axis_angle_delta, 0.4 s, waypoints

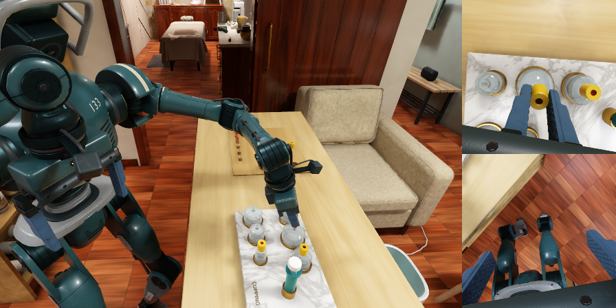R 341 -142 331, 0 0 -100, 0 -100 0, 110. L 585 206 111, 32 15 -93, 42 -91 -1, 20. Base. Camera 667 -290 637, -39 72 -57, 88 48 0

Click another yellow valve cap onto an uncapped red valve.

left position: 0.0 0.3 -0.6; rotation: -0.63 0.20 0.75 0.1; gripper: 1.0
base: 0.0 0.0 0.0
